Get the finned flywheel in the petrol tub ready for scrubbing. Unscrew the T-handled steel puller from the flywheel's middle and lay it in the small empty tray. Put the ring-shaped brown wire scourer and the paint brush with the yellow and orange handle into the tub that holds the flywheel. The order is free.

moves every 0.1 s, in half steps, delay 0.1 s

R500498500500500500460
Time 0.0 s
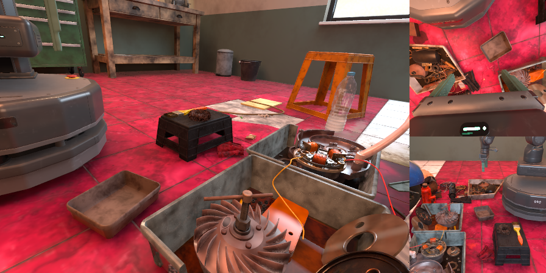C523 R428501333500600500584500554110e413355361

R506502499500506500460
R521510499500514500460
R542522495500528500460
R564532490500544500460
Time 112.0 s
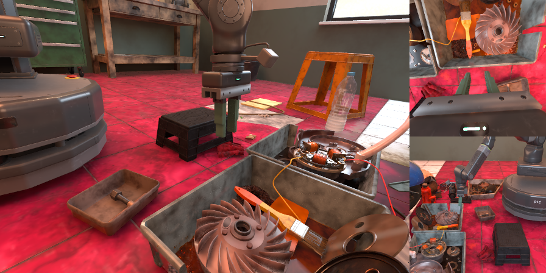C523 R514540358506600494434500424033e458408384

hold
hold
hold
hold
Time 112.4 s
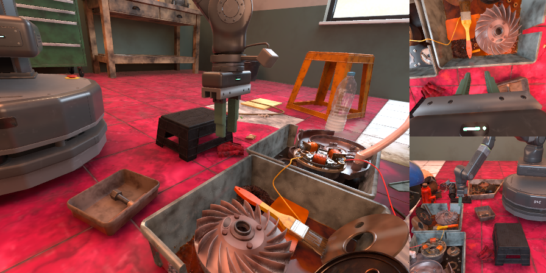C523 R514540358506600494434500424033e458408384

hold
hold
hold
hold
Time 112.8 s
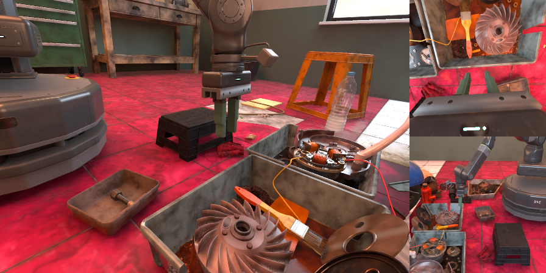C523 R514540358506600494434500424033e458408384

hold
hold
hold
hold
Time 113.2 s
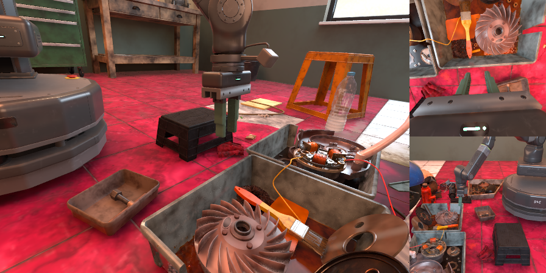C523 R514540358506600494434500424033e458408384

hold
hold
hold
hold
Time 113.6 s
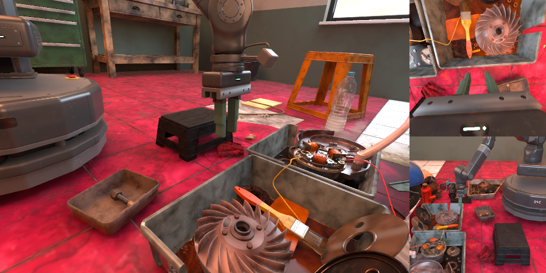C523 R514540358506600494434500424033e458408384

hold
hold
hold
hold
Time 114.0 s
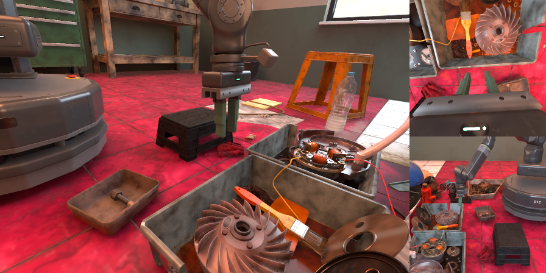C523 R514540358506600494434500424033e458408384

hold
hold
hold
hold
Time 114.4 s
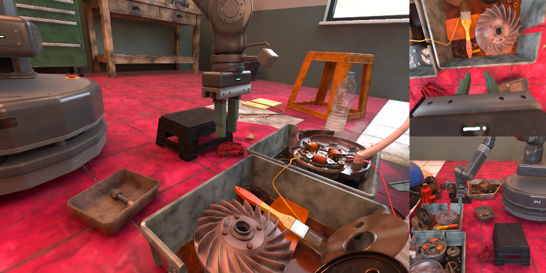C523 R514540358506600494434500424033e458408384

hold
hold
hold
hold
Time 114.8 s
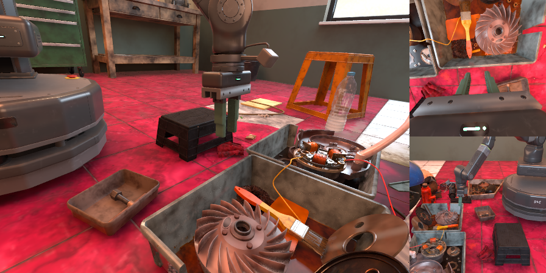C523 R514540358506600494434500424033e458408384

hold
hold
hold
hold
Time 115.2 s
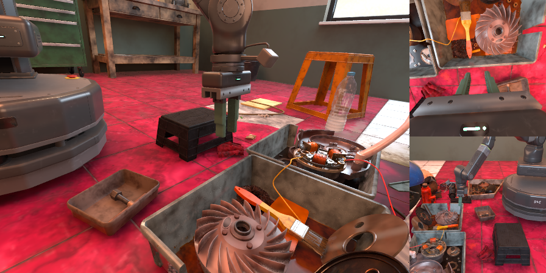C523 R514540358506600494434500424033e458408384

hold
hold
hold
hold
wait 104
done
